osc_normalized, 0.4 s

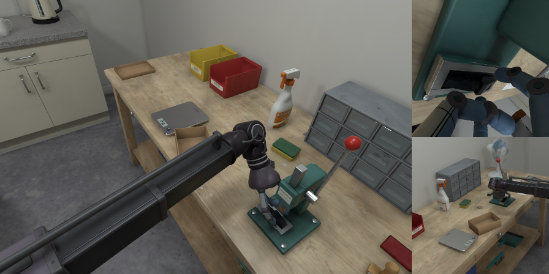R 17 -788 46, -64 -1 -77, -77 -1 64, 43, tips 0 29 102, 25 15 149, -26 15 149. Camera -171 -391 673, 61 -44 -67, -56 -83 4

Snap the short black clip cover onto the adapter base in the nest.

[-0.006, 0.000, 0.092, -0.003, 0.143, 0.000, 0.42, 0.000, 0.000, 0.006, 0.000, 0.000, 0.000, 0.006, -0.006, -0.005]
